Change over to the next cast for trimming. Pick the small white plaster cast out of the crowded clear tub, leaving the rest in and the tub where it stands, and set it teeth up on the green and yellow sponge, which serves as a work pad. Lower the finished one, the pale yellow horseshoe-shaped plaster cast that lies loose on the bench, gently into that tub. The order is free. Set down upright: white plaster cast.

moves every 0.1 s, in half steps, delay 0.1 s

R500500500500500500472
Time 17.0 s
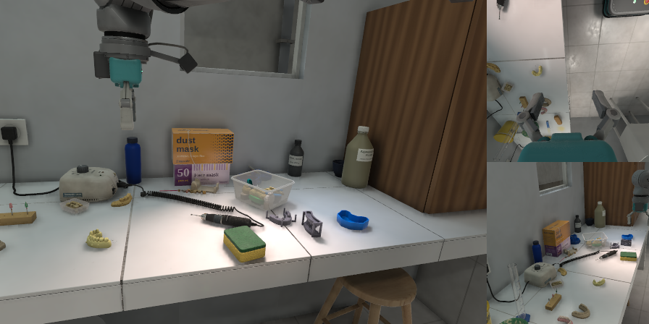C515 R456520366500600500529500404070e477471350

R510500512500506500500
R525500533500514500500
R542500558501522503500
R556500574501530503500
R561500581501534503500
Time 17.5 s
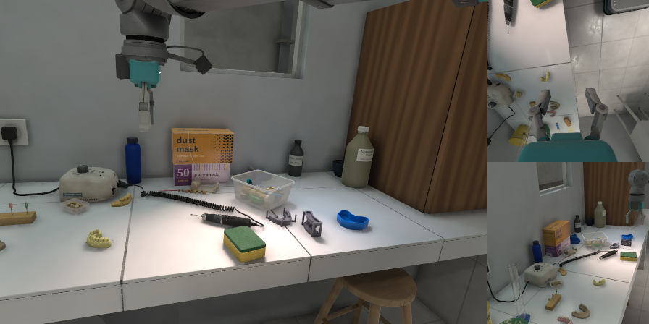C515 R463520375499600500517501401048e481471356

R563500582501534503500
R564500585501534503500
R563500582502534501500
R562500584502534501500
R560500583504534502500
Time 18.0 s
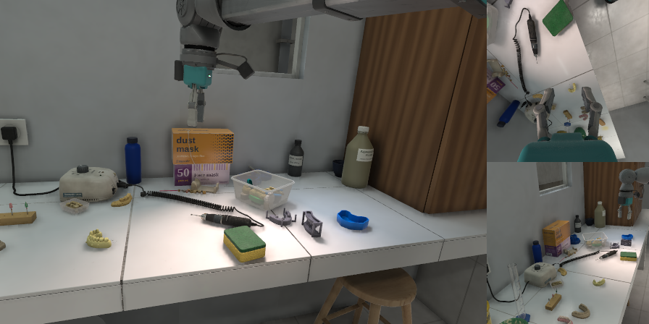C515 R480520397497600501485501401042e497471375

R564500585503534504500
R563500582501534503500
R564500585501534503500
R564500585502532501500
R563500582502532501500
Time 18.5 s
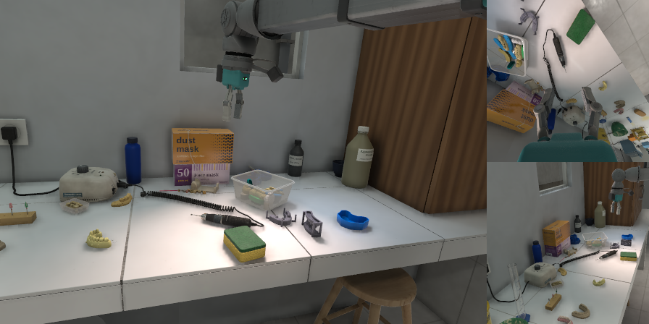C515 R497519420495600504455501411042e511471394

R563500582501532503500
R560500583501532503500
R562500584502532501500
R562500584504530502500
R563500582503530504500
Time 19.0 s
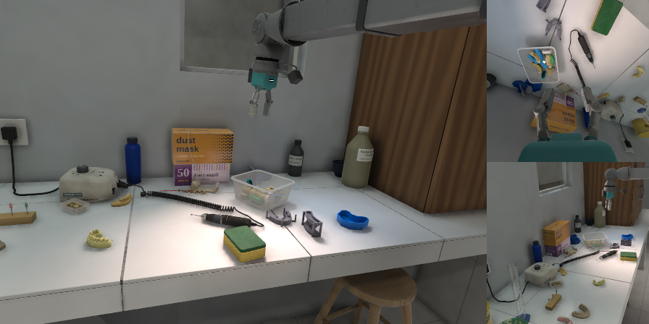C515 R514519443494600506431501428042e526471414

R556500574501528503500
R544498559501522503500
R526498536502512501500
hold
R502500501
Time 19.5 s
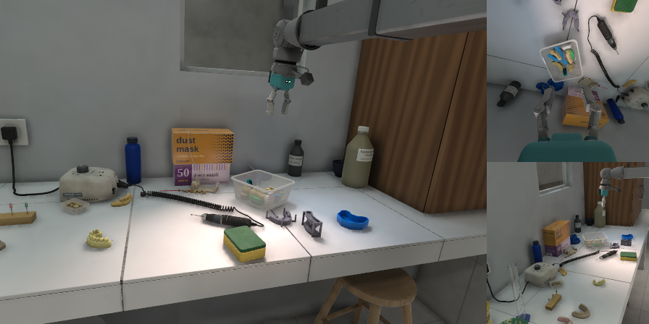C515 R525519458493599508419499442042e537471430

hold
hold
R500504500
R500512500e499512502
R500522500500502500500e499522502
R500534500e499534502
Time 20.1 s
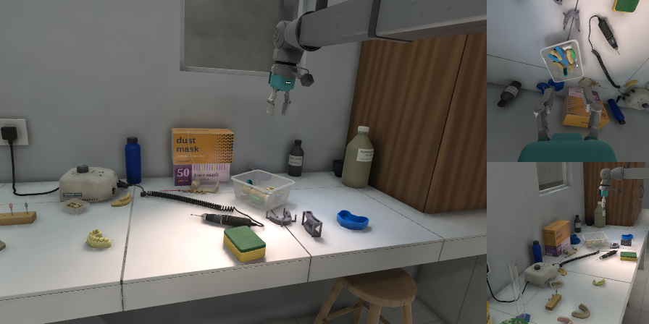C515 R525521458494599509419500442042e537473430

R500544500e499542502
R500552500e499544502
R500558500e498544504
R498558499e498544504
R498560499e499544502
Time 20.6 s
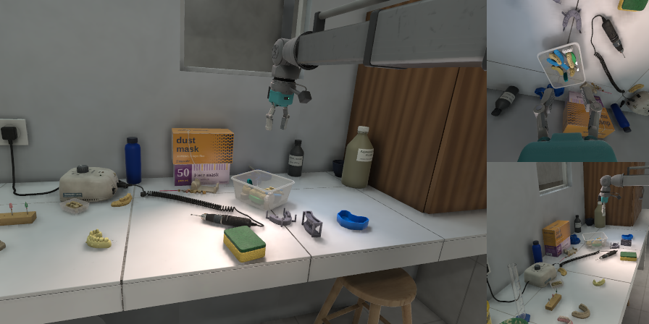C515 R526531458494599508418500443042e537483430

R500558500e499544502
R500556500e499544502
R500558500e499544502
R500558500e499544502
R500558500e499544502
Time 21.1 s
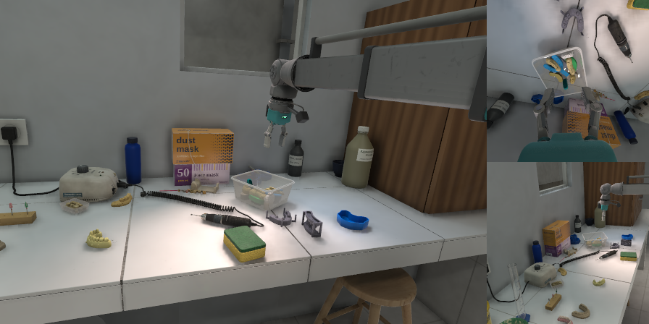C515 R525544458494599508418500443042e537495430

R500558500e499544502
R500558500e499544502
R500558500e499544502
R500558500e499544502
R500558500e499544502
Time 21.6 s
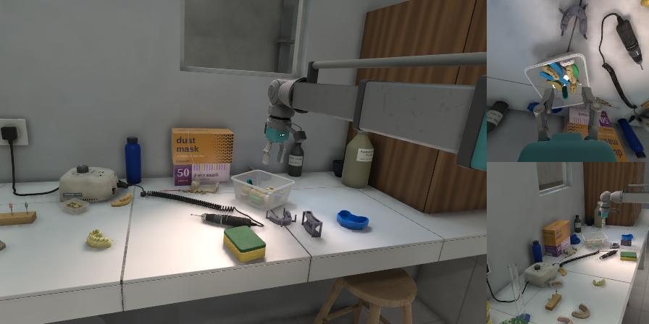C515 R525558458494599508418500443042e537510430

R500556500e499544502
R500550500e500544500
R500538500e500540500
R500522500e500524500
hold
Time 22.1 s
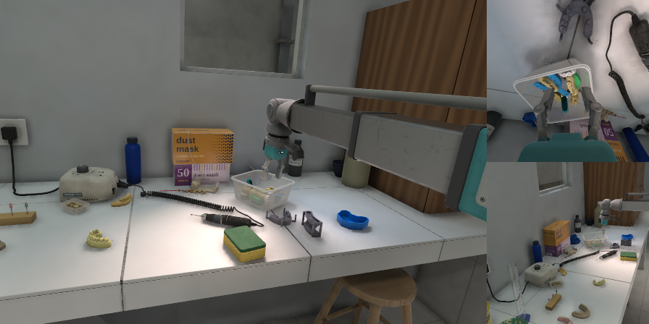C515 R525568458494599509418500443042e537520430

R500500500
hold
hold
R500500504
R500500509498498499500
hold
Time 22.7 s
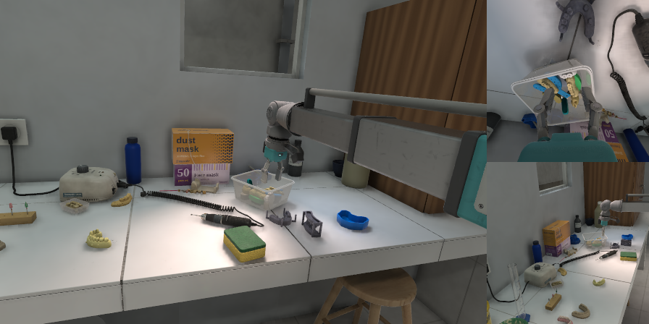C515 R525569459494599508418500442042e537521431

hold
hold
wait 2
R500510500e498510499
R500526500e498526499
R499542502e498538499
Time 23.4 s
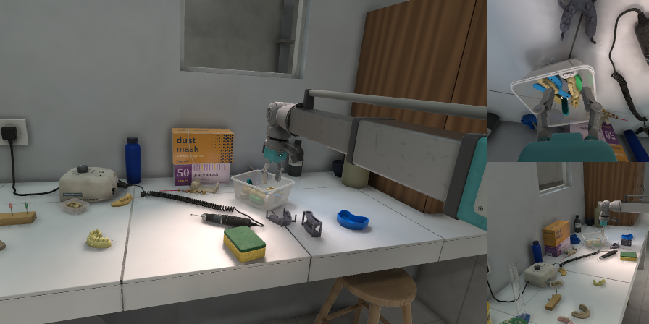C515 R525571459494600508419500442042e537521431

R500550500e498544499
R500552500e498546499
R500546500e501544498
R500530500e501532498
hold
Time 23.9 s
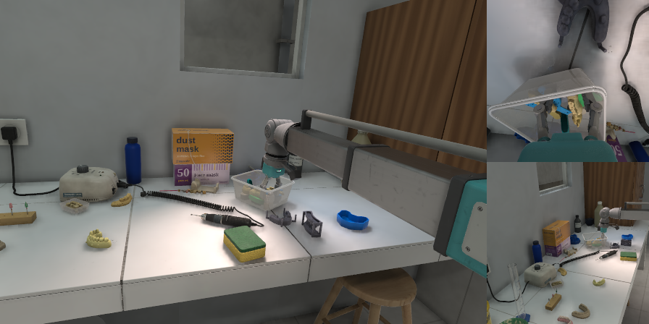C515 R525583459494600508419500442042e537533431

hold
hold
hold
R495502502499500502493
R496502500500500500485
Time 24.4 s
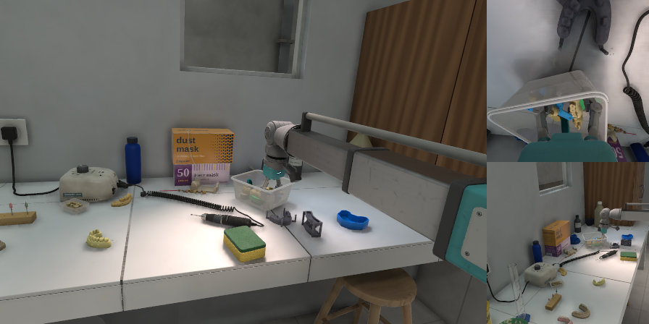C515 R526583459494600508418500442042e537534431

hold
hold
R498502504
hold
hold
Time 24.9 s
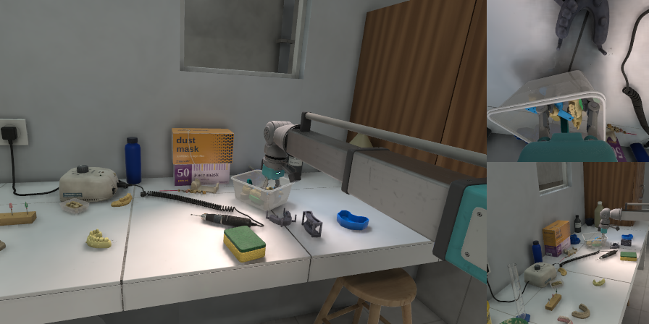C515 R525583459495599509418501442037e536535430

hold
R498498504
R498484504e503484504
R498466504e503466504
R500450500e502456501
R500444500e504454497
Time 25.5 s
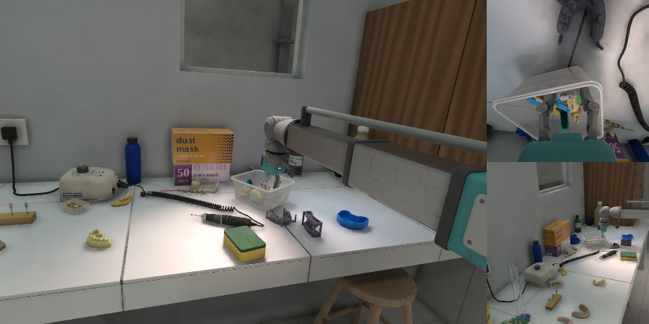C515 R525578459494600508418500442037e537531431

R500444500e504454497
R501448498e503454499
R501462498e500464500
hold
hold
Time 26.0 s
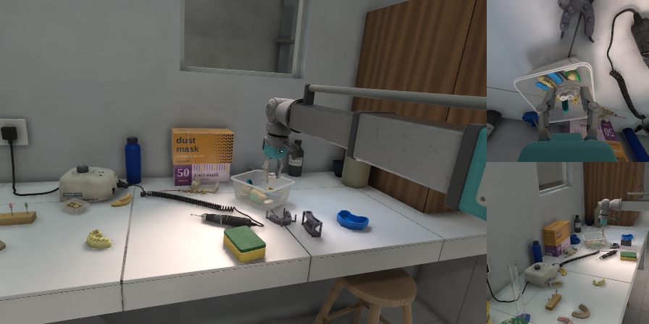C515 R525567459494600508418500442037e537518431

hold
hold
R494500481499510502500
R487500460499520502500
R479500440498530499500
